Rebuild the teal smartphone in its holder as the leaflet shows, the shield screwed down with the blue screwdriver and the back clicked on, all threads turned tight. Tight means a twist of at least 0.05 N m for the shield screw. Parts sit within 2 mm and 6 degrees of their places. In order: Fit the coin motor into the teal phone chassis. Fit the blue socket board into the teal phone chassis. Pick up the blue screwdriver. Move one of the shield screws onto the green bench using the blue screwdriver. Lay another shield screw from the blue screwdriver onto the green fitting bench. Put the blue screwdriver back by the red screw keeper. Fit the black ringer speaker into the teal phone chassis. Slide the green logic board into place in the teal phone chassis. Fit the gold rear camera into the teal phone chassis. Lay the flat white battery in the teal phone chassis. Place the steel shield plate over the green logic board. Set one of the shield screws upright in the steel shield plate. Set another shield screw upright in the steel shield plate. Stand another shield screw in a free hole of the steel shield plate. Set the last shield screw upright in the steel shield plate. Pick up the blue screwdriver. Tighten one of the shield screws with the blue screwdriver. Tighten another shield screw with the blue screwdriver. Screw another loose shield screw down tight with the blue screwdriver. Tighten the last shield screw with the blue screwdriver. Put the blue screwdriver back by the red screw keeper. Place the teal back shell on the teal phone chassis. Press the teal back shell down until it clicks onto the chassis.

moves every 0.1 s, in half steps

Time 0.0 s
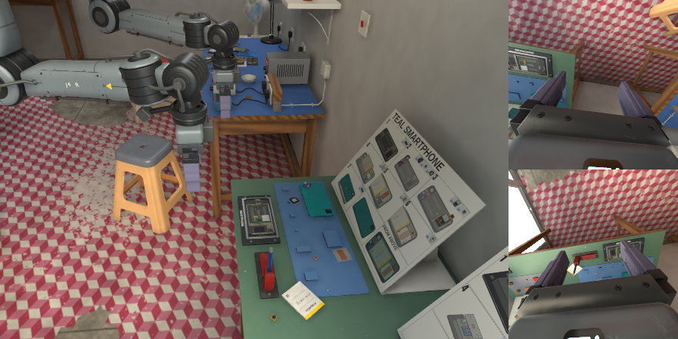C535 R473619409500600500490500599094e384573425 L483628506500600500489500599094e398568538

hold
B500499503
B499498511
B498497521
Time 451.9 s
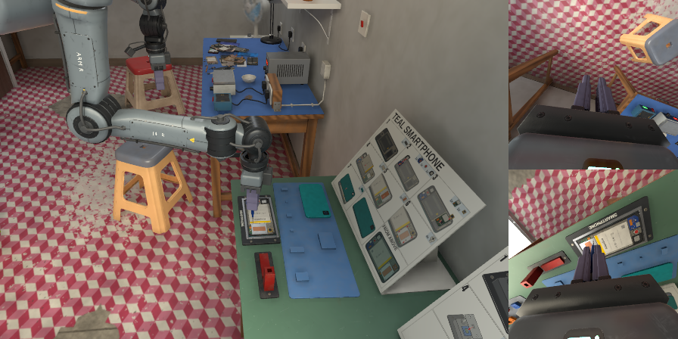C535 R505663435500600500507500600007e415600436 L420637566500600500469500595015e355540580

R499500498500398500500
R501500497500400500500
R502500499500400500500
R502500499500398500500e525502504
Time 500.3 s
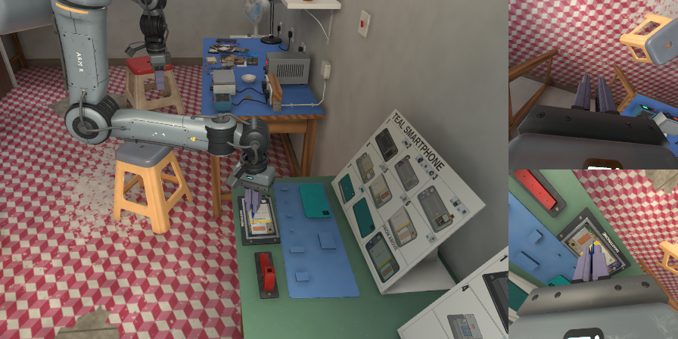C535 R505664434501600500413501549007e414600435 L420637566500600500469500595015e355540580

R491512503501610502500
R491512503501606502500
R492512503503592503500
R492512503501574504500
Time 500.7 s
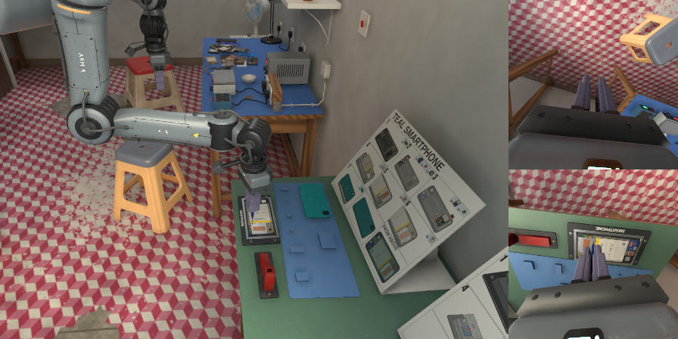C535 R505664434500600500468501595007e415600435 L420637566500600500469500595015e355540580

R492512503501554502500
R492512503503536501500
R492512503501518502500
hold
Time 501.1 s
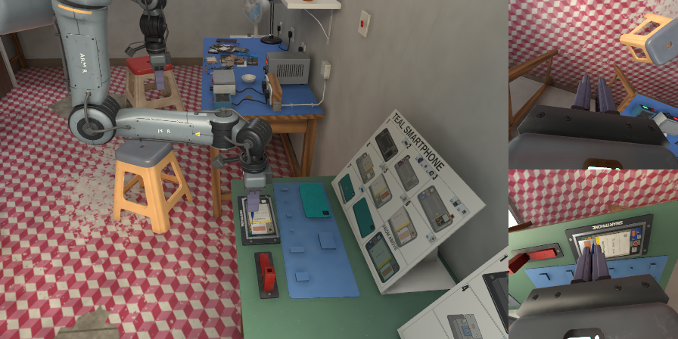C535 R505664435501600499489501599007e416600434 L420637566500600500469500595015e355540580

hold
R496506501
R499500503
R499496503
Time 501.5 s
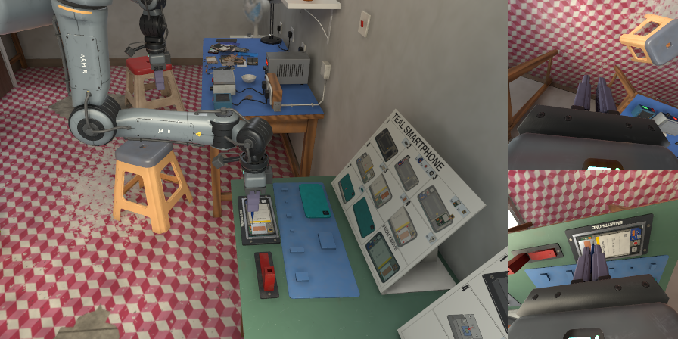C535 R505664435500600499490501599007e416600434 L420637566500600500469500595015e355540580

R499494503503498501500
R501496502502488499500
R502498499500476500500
R501500497500460500500
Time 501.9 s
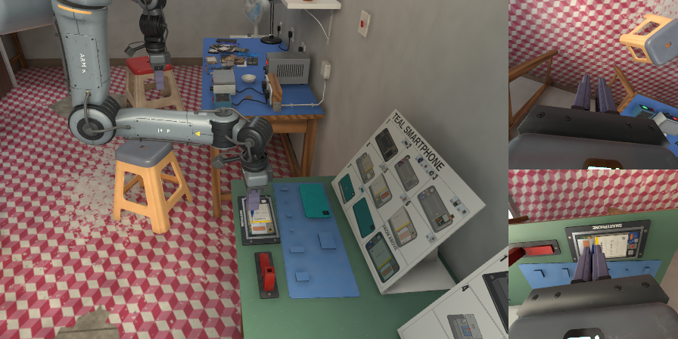C535 R505663435500600500476500597007e416600434 L420637566500600500469500595015e355540580

R501500497500446500500
R500500500500432500500
R500500500500418500500
R502500499500406500500
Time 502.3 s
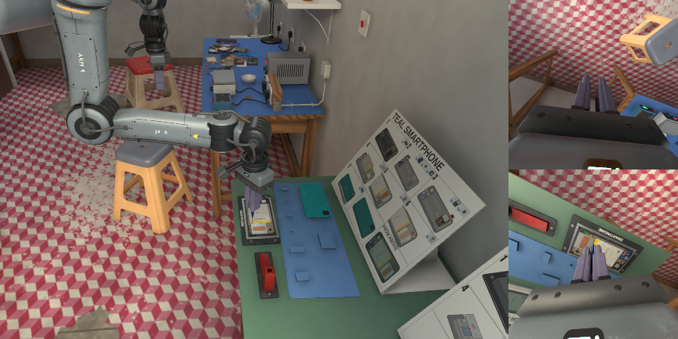C535 R505663435499600500427500569007e415600435 L420637566500600500469500595015e355540580

R502500499500398500500
R502500499502396499500
R500500500502396499500
R500500500500394500500
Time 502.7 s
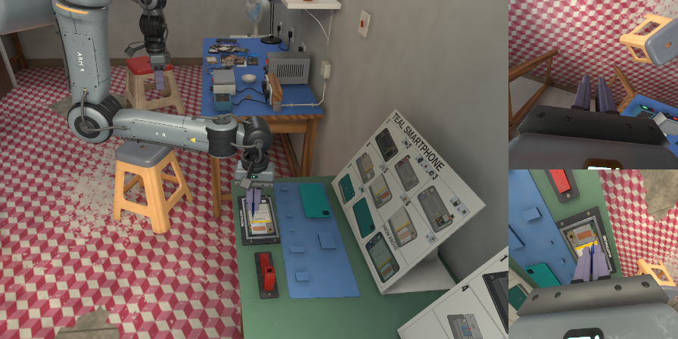C535 R505663435500600500400500495007e416600436 L420637566500600500469500595015e355540580

R502500499500394500500
R504500501502394499500
R503500503502394499500
R501502502500394500500
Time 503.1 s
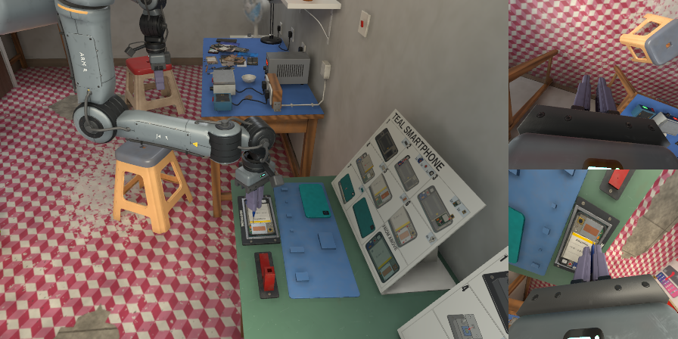C535 R506663435500600500436500423007e418600437 L420637566500600500469500595015e355540580

R500500500500394500500e509502497
R501500502500396500500
R499500503500398500500
R500500500500410500500
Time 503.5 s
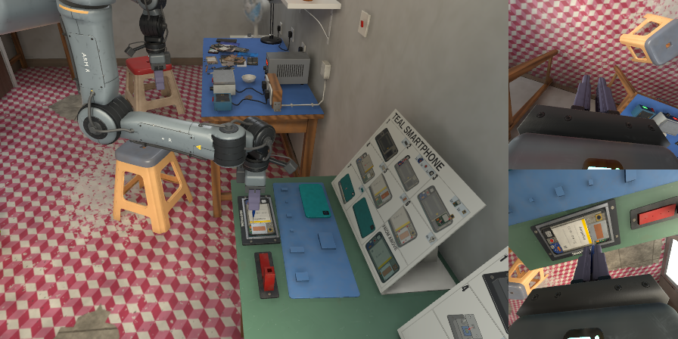C535 R506663435500600500510500400007e421600436 L420637566500600500469500595015e355540580

R501500502502428499500
R501500502502450499500
R500500500501468502500
R500500500499484503500
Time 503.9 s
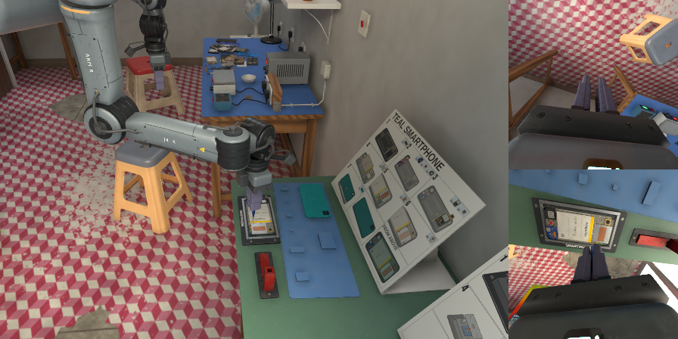C535 R506663435500600500543501410007e424601437 L420637566500600500469500595015e355540580

hold
R500500500500500500500
R499500498
hold
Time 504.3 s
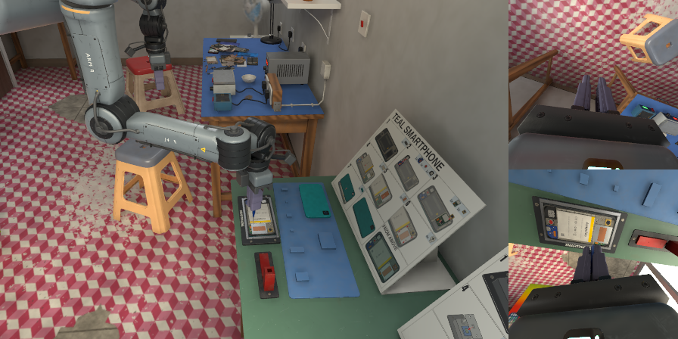C535 R506663435499600500544500410007e425601437 L420637566500600500469500595015e355540580

hold
R500502500
R500504500
R500504500
hold
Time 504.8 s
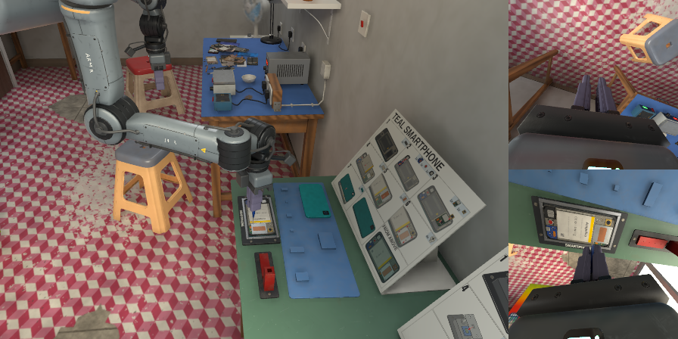C535 R506664435499600500544500410007e425601436 L420637566500600500469500595015e355540580

R500502500
hold
R498504501
R496508501
R494510500500512500500
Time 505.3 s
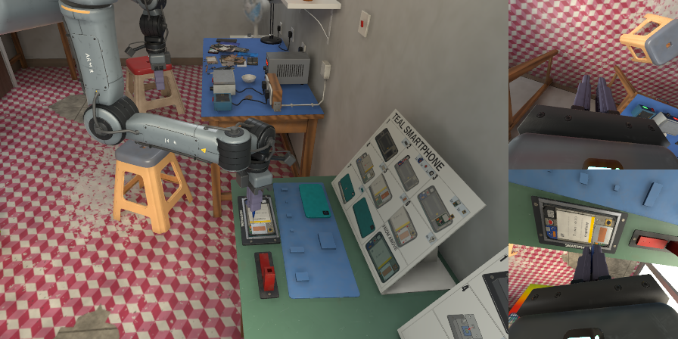C535 R506664435500600500544500410007e424601435 L420637566500600500469500595015e355540580

R494512500500526500500
R492514501500540500500
R494514500500554500500
R493514498500570500500
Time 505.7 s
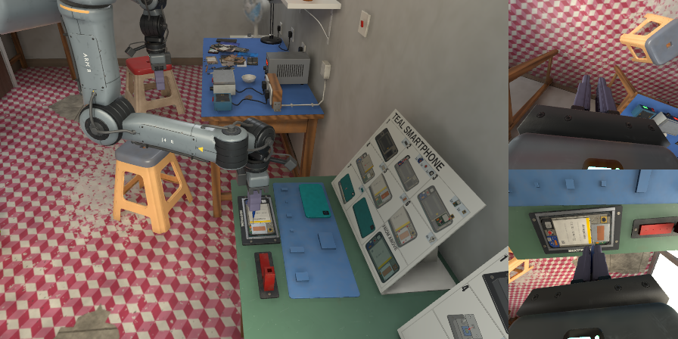C535 R506664435500600500516500401007e422600435 L420637566500600500469500595015e355540580

R493514498501584502500
R491514499501596502500
R491514499501604502500
R490512497499608503500
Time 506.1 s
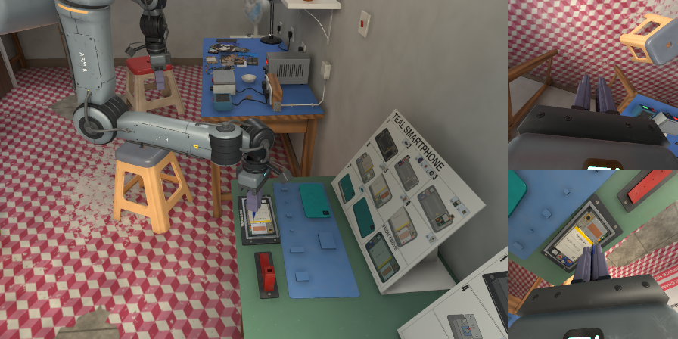C535 R506664435501600501448501414007e418600436 L420637566500600500469500595015e355540580

R491512499499608503500
R489512499501608502500
R489512499501610502500
R489512499501608502500
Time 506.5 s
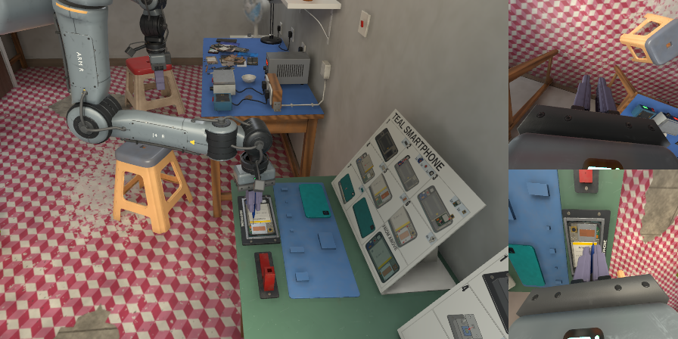C535 R506664434501600500402501480007e415600435 L420637566500600500469500595015e355540580

R489512499501608504500
R490512501501608504500
R490512501501608504500
R490512501501608504500
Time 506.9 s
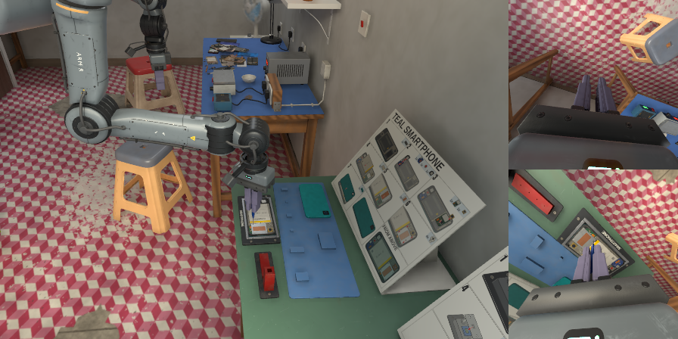C535 R505664434502600500418501557007e414600435 L421637566500600500469500595015e355540580

R490512501501606504500
R490512501501592504500
R489512504501574504500
R491512503501554504500
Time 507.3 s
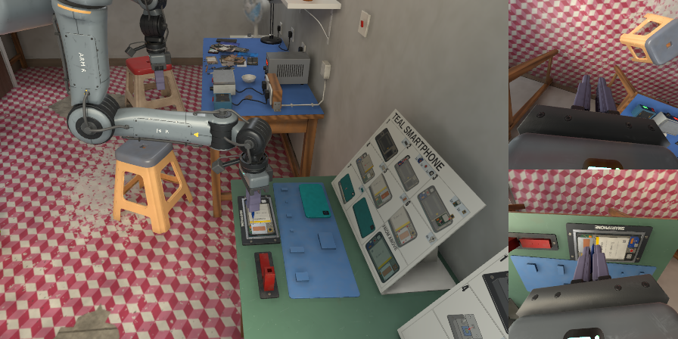C535 R505664435502600500473501596007e415600435 L421637566500600500469500595015e355540580

R490512501501536504500
R490512501501518504500
hold
hold
